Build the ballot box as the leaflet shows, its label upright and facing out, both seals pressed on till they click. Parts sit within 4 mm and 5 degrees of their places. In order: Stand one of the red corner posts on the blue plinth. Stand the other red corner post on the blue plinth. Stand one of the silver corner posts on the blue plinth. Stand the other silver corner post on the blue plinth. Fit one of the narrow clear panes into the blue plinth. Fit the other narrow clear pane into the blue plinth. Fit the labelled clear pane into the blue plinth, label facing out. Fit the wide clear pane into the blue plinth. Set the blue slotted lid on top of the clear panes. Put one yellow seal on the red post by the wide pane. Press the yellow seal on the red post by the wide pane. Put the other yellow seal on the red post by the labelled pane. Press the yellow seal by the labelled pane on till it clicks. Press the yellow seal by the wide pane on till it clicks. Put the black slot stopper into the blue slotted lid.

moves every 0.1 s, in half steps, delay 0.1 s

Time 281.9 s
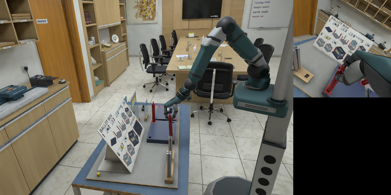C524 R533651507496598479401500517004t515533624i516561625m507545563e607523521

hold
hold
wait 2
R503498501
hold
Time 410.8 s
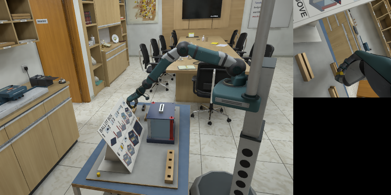C524 R468668591493594533401498486009t515532624i521555626m504558625e561557565

R501404502t501511497
R503406501t501509497i500495498m500494497
R507410497t500507498i500496499
R531428481499498498500m500495498
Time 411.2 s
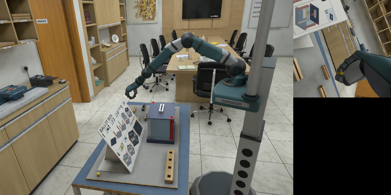C524 R468648591493594533401498486009t516533624i521555626m504558625e567543564

R556450464t500508498i499497499
R576474454497498499500t500509498i499496499
R585492448496498500500t500510497i499495498m501495497
R587500445495498498500t500511496i499494498m501494497
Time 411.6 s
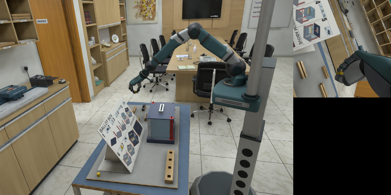C524 R479636584493595532401498484009t516533624i521555626m503558625e576529560

R587502443495498498500t500512496
R585502443495498498500
R579504446495498498500
R566514456495498498500
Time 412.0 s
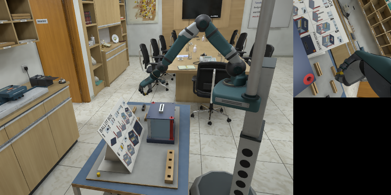C524 R497636572493595529401498483008t516533624i521555626m504558625e586519555

R548526465
R527532480t499509497i500496498
R510528492t499507498i500496499m501495498
R503518497
